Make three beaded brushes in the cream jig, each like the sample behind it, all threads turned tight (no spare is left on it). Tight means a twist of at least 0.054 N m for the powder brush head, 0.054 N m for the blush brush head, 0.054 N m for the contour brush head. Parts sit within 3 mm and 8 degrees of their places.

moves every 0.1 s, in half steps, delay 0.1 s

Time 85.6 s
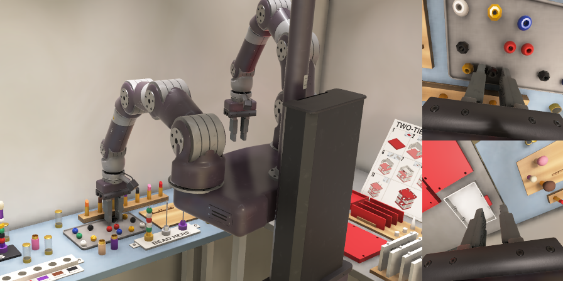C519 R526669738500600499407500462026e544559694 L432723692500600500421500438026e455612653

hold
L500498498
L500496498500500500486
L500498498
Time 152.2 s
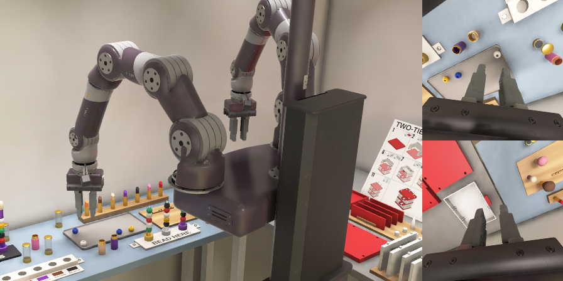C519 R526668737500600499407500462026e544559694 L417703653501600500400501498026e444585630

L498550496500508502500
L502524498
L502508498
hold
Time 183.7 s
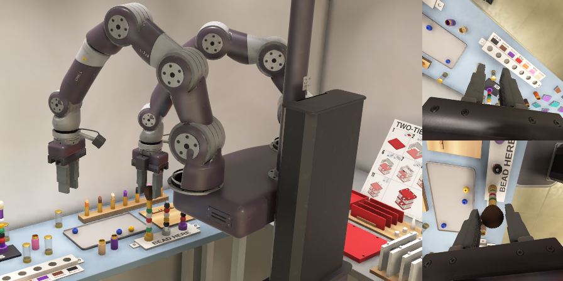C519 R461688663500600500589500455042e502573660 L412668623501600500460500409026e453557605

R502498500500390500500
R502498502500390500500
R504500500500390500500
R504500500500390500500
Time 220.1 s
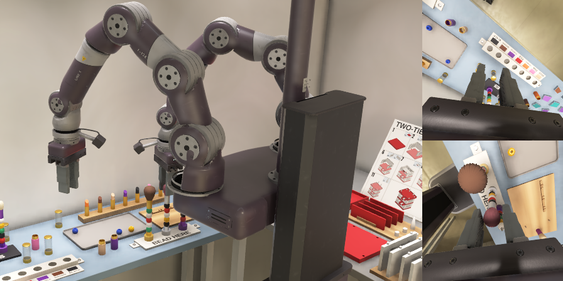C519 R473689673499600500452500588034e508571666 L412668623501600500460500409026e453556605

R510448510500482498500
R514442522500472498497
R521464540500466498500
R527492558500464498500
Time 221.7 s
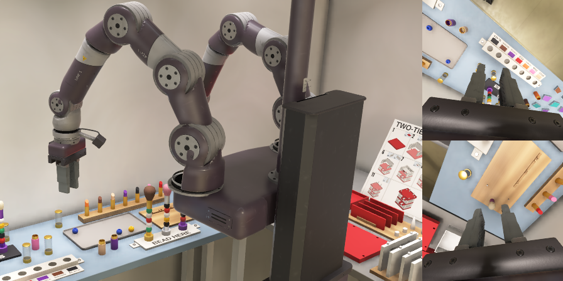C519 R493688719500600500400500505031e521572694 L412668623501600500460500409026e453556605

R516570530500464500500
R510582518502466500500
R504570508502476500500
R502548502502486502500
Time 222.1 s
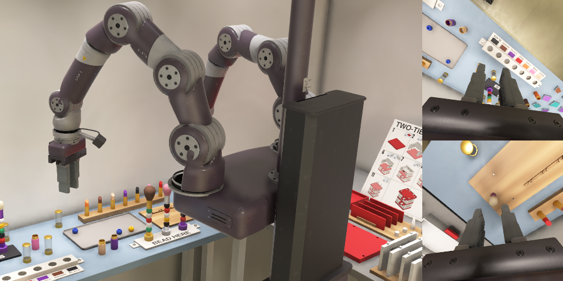C519 R496701724501600499402501482031e518582701 L413668623500600500460500409026e453556605

R502524498
R502506498502498500500
hold
hold
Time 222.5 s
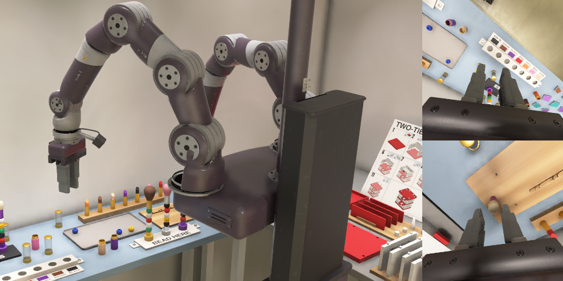C519 R496708725501600500403501476031e517587702 L413668623500600500460500409026e453556605

hold
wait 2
R500500498
hold
hold
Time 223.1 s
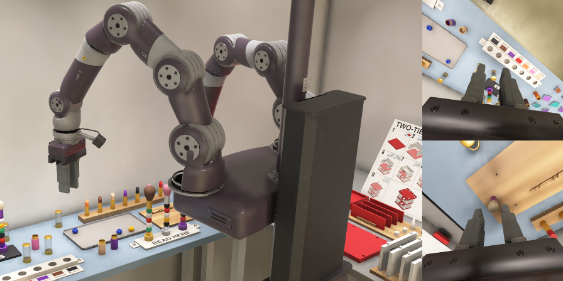C519 R496708725501600500403501476031e517587702 L413668623500600500460500409026e453556605

hold
R502508500500500502500
R502518498
R500526498498500502500
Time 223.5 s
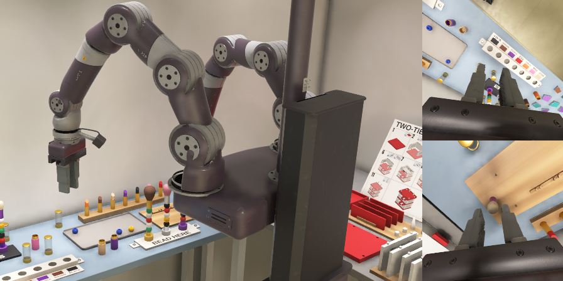C519 R496710724500600500403500476031e517588703 L413668623500600500460500409026e453556605

R500528500
R500528500
R502522500
R502512498
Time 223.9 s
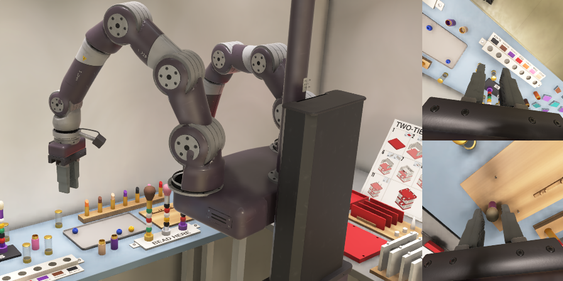C519 R495716725500600499403500476031e515593704 L412668623500600500460500409026e453556605

R502502498
hold
R502498500502500500483
hold
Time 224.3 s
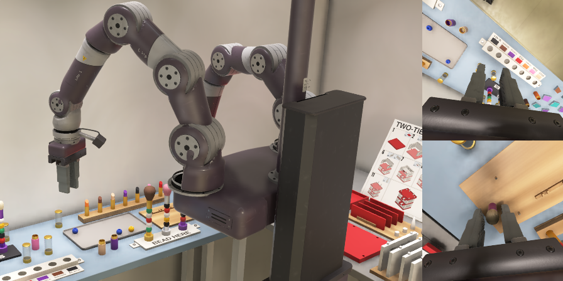C519 R496717724500600500403500476031e515595705 L413668623500600500460500409026e453556605

R500498500500500500500
hold
R502498498
R502498498500500500492
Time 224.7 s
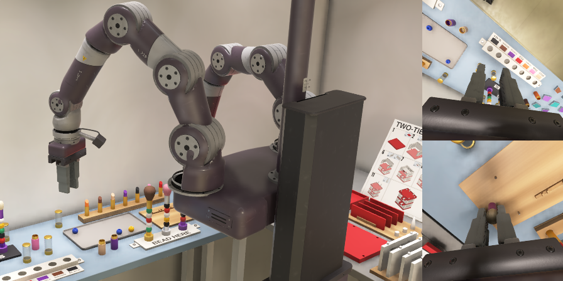C519 R495717724500600500403500476019e515595705 L412668623501600500460500409026e453556605

R502496500
R502482500
R502462500
R502434498
R502408496
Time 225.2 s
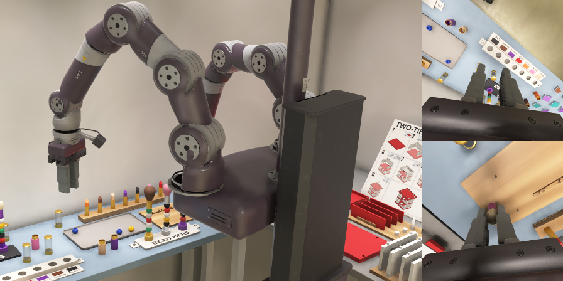C519 R496713725500600500403500476019e516591704 L412668623501600500460500409026e453556605

R500396490500494500500
R498398482498486500500
R494422470498476498500
R493450460498468498500
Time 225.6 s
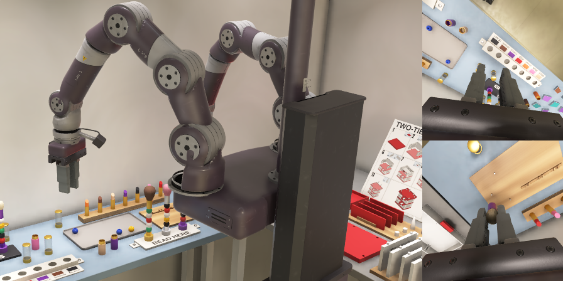C519 R495693723499600500404499471019e521575697 L413668623501600500460500409026e453556605

R491474454500462500500
R489486454500462500500
R489494454498462500500
R489498454498462500500
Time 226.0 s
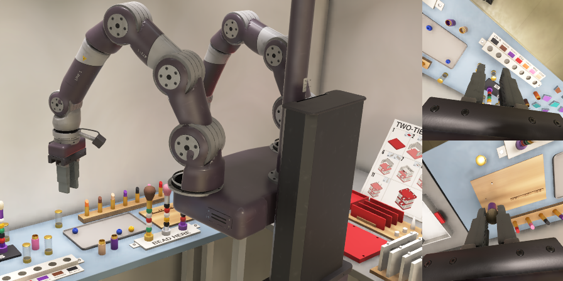C519 R493686714500600501415500448019e521568690 L412668623501600500460500409026e453556605

R489500456500462500500
R491498456500462500500
R491498456500462500500
R491498456498462500500
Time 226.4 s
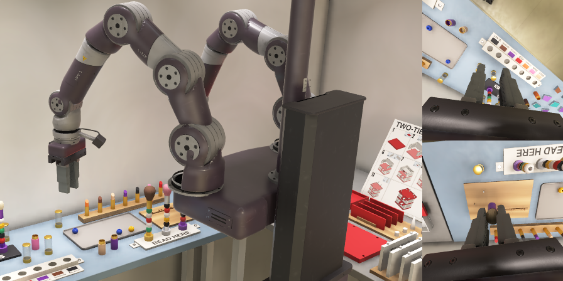C519 R490685705500600500433500426019e519567684 L412668623501600500460500409026e453556605

R491500456498464500500
R491498458500464502500
R489498458500462502500
R491498458498462500500
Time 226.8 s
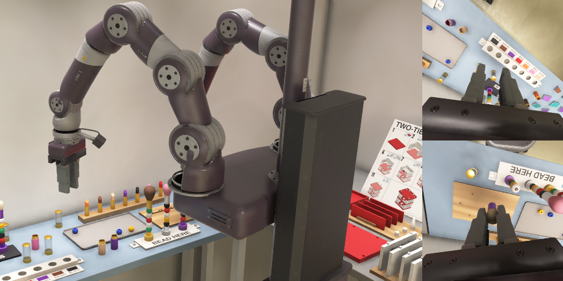C519 R487685695500600500456500410019e517566679 L412668623501600500460500409026e453556605

R491498458498462500500
R491498460500464500500
R492500466500470500500
R496500474500476500500
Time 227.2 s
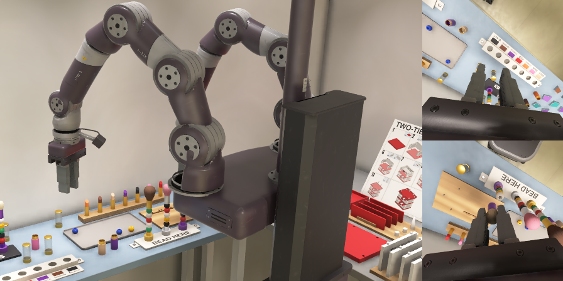C519 R485685687500600500483500402019e516566674 L412668623501600500460500409026e453556605

R498498484
R500498494498496502500
hold
R504498502500500500500
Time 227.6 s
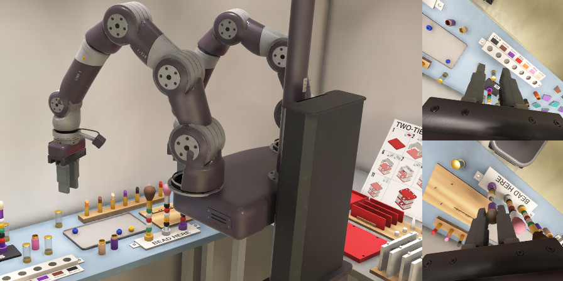C519 R484685683500600500494500400019e515566672 L412668623501600500460500409026e453556605

hold
hold
R502500498
R504504498
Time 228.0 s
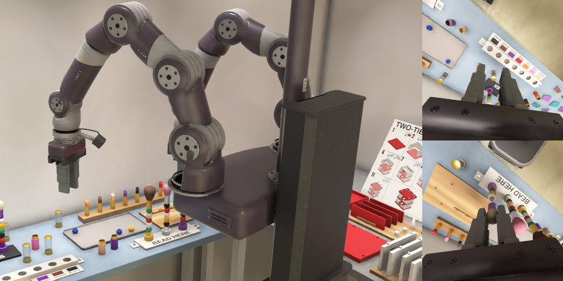C519 R484685683500600500494500400019e515566672 L412668623501600500460500409026e453556605

R506506498
R508508500
R508508500
R508510498
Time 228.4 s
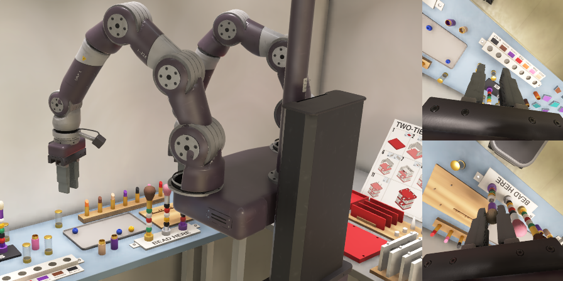C519 R485687683500600500494500400019e515566672 L412668623501600500460500409026e453556605

R506510498
R504510500
R502510500
R502510500
